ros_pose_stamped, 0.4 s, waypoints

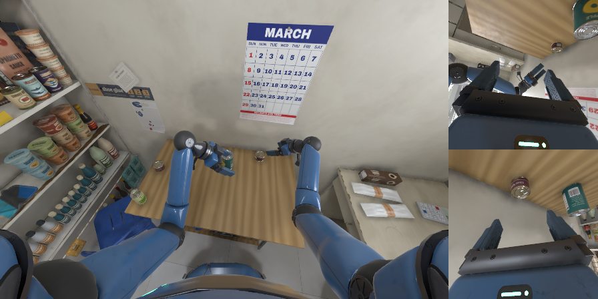R 700 -285 160, 53 44 -72, -64 77 0, 93. L 508 -19 284, 12 -69 -72, 99 16 0, 94. Base. Head 0 49. Camera 109 0 829, 66 0 -75, 0 -100 0
right_pose: {position: {x: 0.7003, y: -0.2849, z: 0.1600}, orientation: {x: -0.316, y: 0.872, z: 0.127, w: 0.352}}
right_gripper: {position: 0.0932}
left_pose: {position: {x: 0.5079, y: -0.0193, z: 0.2837}, orientation: {x: 0.600, y: 0.707, z: -0.242, w: 0.287}}
left_gripper: {position: 0.0937}
base: {forward: 0.0000, left: 0.0000, turn_left: 0.000}
head: {pan: 0.001, tilt: 0.851}

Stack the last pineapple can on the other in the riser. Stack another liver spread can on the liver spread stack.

right_pose: {position: {x: 0.7000, y: -0.2840, z: 0.1051}, orientation: {x: -0.316, y: 0.872, z: 0.127, w: 0.352}}
left_pose: {position: {x: 0.5110, y: -0.0168, z: 0.2272}, orientation: {x: 0.600, y: 0.707, z: -0.242, w: 0.287}}
left_gripper: {position: 0.0940}
